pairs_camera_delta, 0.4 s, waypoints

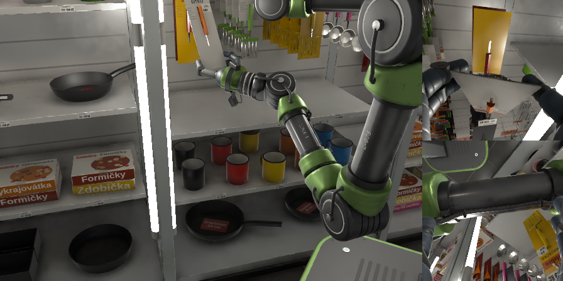R 350 -436 969, 1 89 45, -87 -21 44, 126, tips 0 -75 146, 12 74 147, -12 74 147. L 4 -223 1109, -47 -53 71, -88 24 -40, 63, tips 0 42 145, 12 -35 146, -12 -42 147. Camera 1108, -1 -89 -45

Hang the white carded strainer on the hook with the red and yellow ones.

R: position x=+0 y=+0 z=+0 rotation rx=+0.0 ry=+0.0 rz=+0.0 | L: position x=-32 y=-16 z=+65 rotation rx=+11.2 ry=-5.0 rz=+6.0 grip=-15 thumb thumb_x=+0 thumb_y=-21 thumb_z=-4 index index_x=+0 index_y=+21 index_z=-4 middle middle_x=+0 middle_y=+21 middle_z=-3
